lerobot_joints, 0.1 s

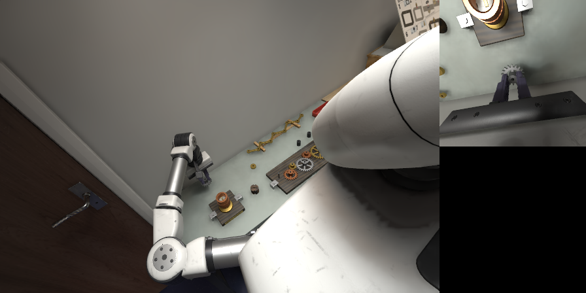R joints -68 96 82 108 82 95 142, 700 105 86, 0 -1 -100, 6 100 0, 17. Torso joints 507. Base. Camera 148 202 746, 68 -26 -68, -56 -79 -26
{"j1.pos": -67.7, "j2.pos": 96.0, "j3.pos": 82.1, "j4.pos": 108.5, "j5.pos": 81.7, "j6.pos": 95.2, "j7.pos": 142.1, "grip.pos": 15, "t1.pos": 506.9, "forward.pos": 0.0, "left.pos": 0.0, "turn_left.pos": 0.0}

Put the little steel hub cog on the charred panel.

{"j1.pos": -64.6, "j2.pos": 97.8, "j3.pos": 80.0, "j4.pos": 112.6, "j5.pos": 78.5, "j6.pos": 96.1, "j7.pos": 135.3, "grip.pos": 0, "t1.pos": 506.8, "forward.pos": 0.0, "left.pos": 0.0, "turn_left.pos": 0.0}
